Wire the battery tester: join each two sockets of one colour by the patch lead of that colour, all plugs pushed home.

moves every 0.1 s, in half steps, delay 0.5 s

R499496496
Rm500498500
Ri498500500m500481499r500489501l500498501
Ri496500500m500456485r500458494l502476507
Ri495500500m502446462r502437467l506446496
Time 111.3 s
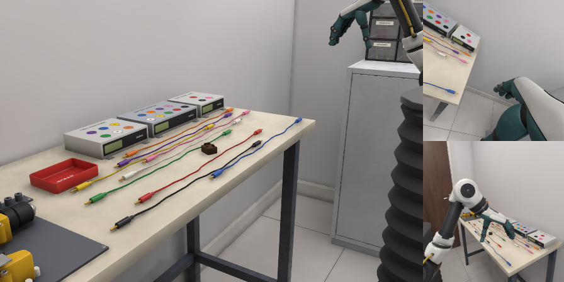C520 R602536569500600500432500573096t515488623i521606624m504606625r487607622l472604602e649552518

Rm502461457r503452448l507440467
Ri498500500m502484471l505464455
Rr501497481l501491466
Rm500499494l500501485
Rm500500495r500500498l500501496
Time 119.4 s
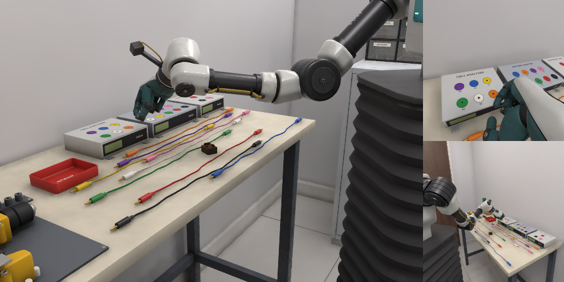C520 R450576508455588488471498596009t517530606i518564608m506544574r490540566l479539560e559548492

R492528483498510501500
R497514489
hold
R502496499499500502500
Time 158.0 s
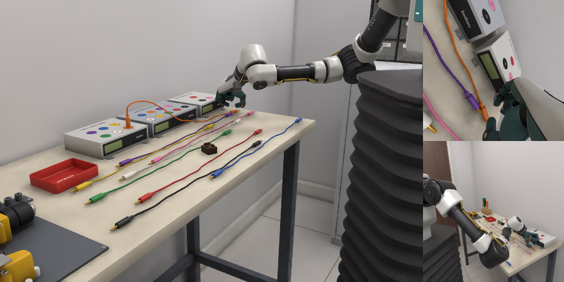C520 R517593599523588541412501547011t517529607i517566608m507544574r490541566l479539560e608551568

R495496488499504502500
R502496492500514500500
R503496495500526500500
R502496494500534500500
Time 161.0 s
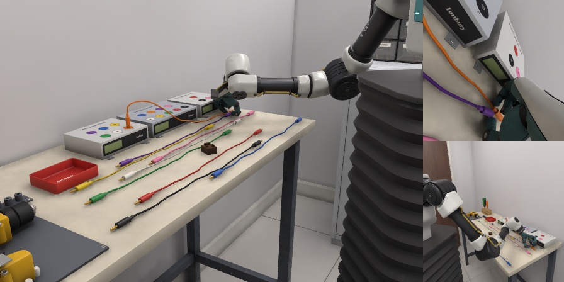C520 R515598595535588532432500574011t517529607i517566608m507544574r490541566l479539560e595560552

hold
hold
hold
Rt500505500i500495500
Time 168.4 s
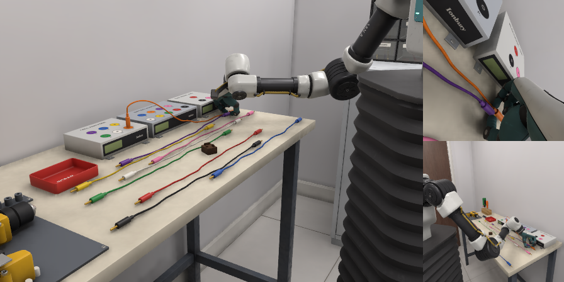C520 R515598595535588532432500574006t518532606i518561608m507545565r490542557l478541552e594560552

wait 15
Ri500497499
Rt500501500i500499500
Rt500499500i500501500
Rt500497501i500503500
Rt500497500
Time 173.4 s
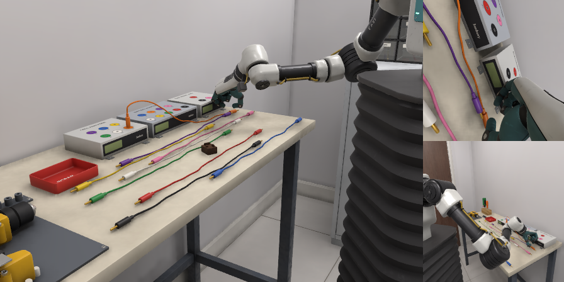C520 R514593597515588545405500532013t517527606i517566608m506544574r490540566l479539559e609550569

R505498495500526500500
R503498495500536500500
R502498492500540500500
R502496492501540498500
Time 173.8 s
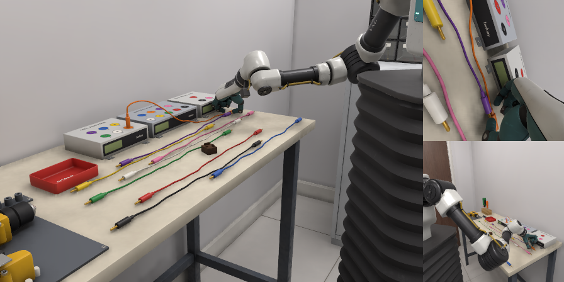C520 R514597597513588545404500529013t517527606i517566608m506544574r490540566l479539559e611551568

R502496494501540498500
R503496495500538500500
R503498495502532501500
R503496497502522501500
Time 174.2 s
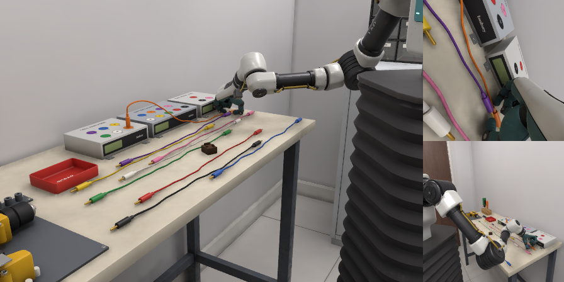C520 R515598596521588542411500546013t517527606i517566608m506544574r490540566l479539559e608555563

hold
hold
R501496498500500500500
hold
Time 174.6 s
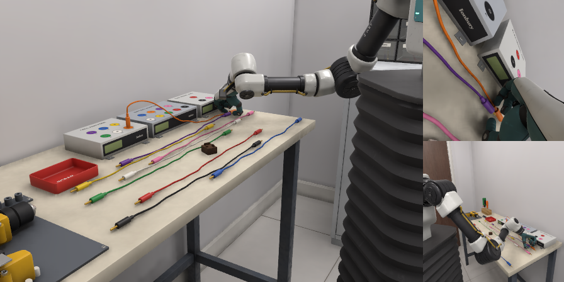C520 R516598595531589534426500567013t517527606i517566608m506544574r490540566l479539559e600559555

hold
R500498500
R499498504
R499500504
R499500502
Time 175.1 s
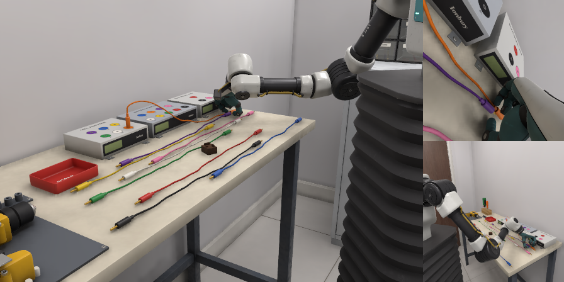C520 R516598595534588533431500572013t517527606i517566608m506544574r490540566l479539559e597560553

R501500498
hold
R501500498499500498500
hold
hold
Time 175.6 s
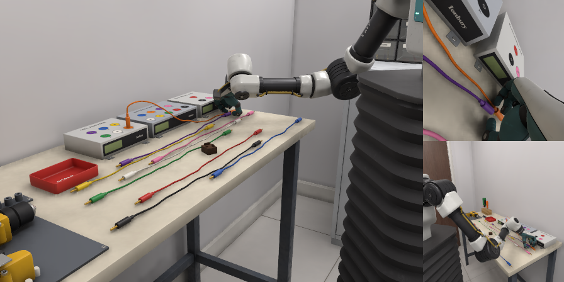C520 R516598595534588533431500572013t517527606i517566608m506544574r490540566l479539559e596559553

R501498498500500500500t500501500i500499500
Rt500505500i500496500
R502496499
Ri500495500
Rt500502500i500495500
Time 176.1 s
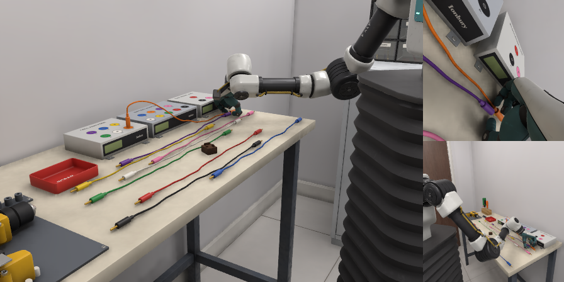C520 R515598595534588532431500572012t517527606i517566607m506544574r490540566l479539559e596559553

hold
Rt500498500i500499500
Rt501501499i501498499m500500498r500500498l500500499
Rt501502498i501498498m500500497r500500497l500500497
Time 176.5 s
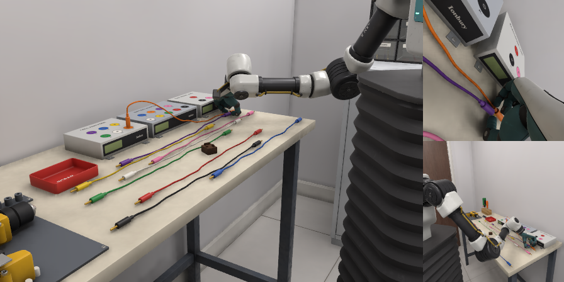C520 R515598595534588532431500572007t517531606i518563607m506544574r490540566l479539559e596559553

Rt501504498i501496498m500500497r500500497l501500497
Rt500503499i500496499m500500497r500500497
Rm500500497r500500497l501501498
Rt500502500m500500497r500500497l500500498
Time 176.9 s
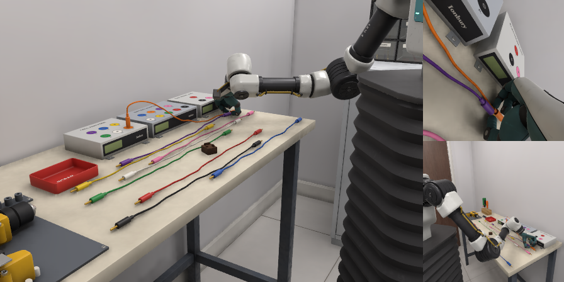C520 R516598595534588532431500572006t517531606i518561608m506544574r490540566l479539559e596559553

Rt500503499i500497499m500500497r500500497l500500498
Rt500503499m500500497l500500498
Rr500501498l500501498
Rm500501498
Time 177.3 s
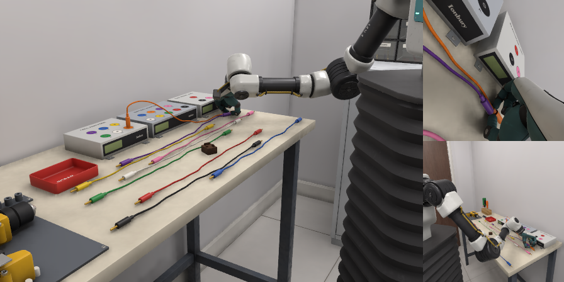C520 R516598595534588532431501572003t518533605i519558607m506544570r490540562l479540556e596559553

Rr499501499l500501499
Rr499501499
hold
hold
Rr500501500
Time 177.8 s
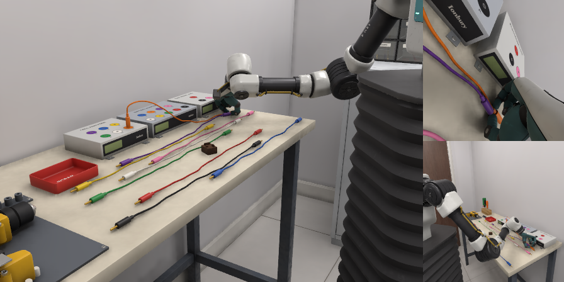C520 R516598595534588532431500572002t518534606i518558607m506544565r490541558l479541552e596559553

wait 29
Rt500502499i500498499
Rt500501500i500499500
Rt500498500i500502500
Rt500495501i499504500
Rt500495500i499504500
Rt500498500i499504500m500500502r500499502l500499501
Ri500502500m500499504
Rl500500502
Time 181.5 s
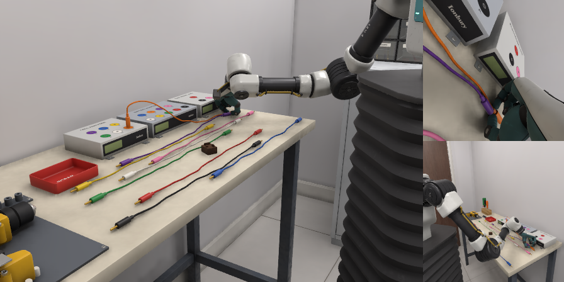C520 R516598595534588532431500572003t518534606i518558607m506545564r490542557l478541552e596559553

Rm500499504r500500503l501499504
Ri500501500m500500505r500500503
R501494498r500500503l501499503
R501486498m500500502r500500502l500500502
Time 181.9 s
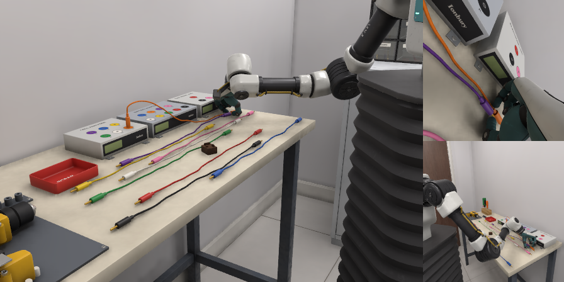C520 R516598595534588532431501572010t517529606i518563607m506545565r490542558l478541552e596559553

R501476498l500500502
R501468498m500500501r500500502
R501464498
R501464498m500500501r500499501l500500501
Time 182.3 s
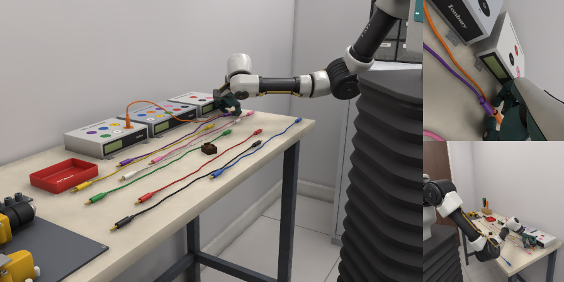C520 R516598595534588532431500572009t517530606i518564607m506543571r490541562l479540556e596559553

R501470498m500500501r500499501
R501482498
hold
Rl501500500
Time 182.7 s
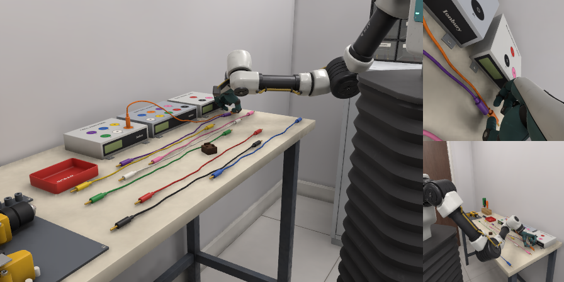C520 R516595595534588532431500572010t517530606i518565607m506543573r490541564l478539558e596559554

R502496499
hold
R501496496
R495502486500490500500
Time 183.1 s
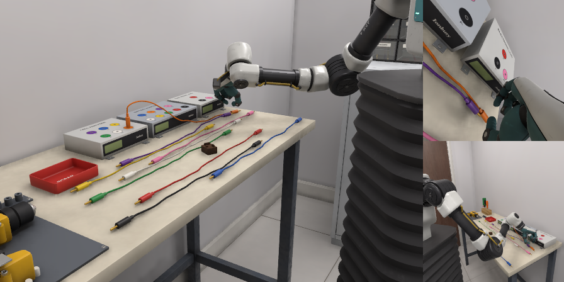C520 R515590595534588532431500572010t517530606i518565607m506543574r490540566l478539559e595557556

R490508475502478501500
R491514471502474501500
R494516478502480501500
R497518487500488500500
R498518493
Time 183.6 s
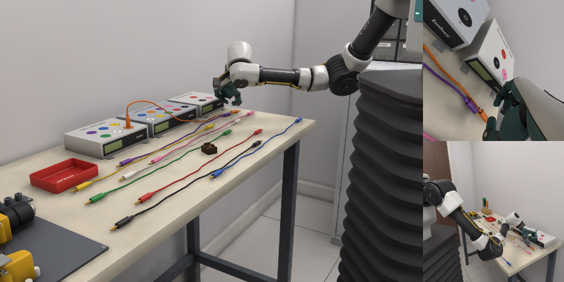C520 R516589595534588532431500572010t517530606i518565607m506543574r490540566l479539559e595557556

R501516496
R503512497
R508506492
R514500487
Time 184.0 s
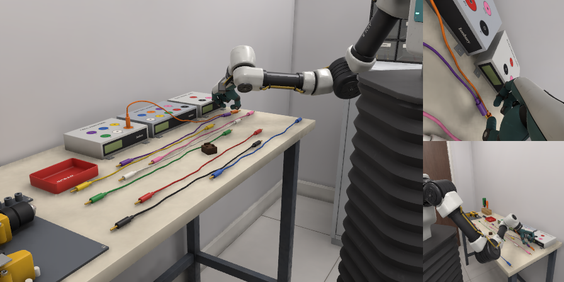C520 R514592591529588537422500562010t517530606i518565607m506543574r490540566l479539559e598559554

R519498482
R520496480
R520496478
R520496480
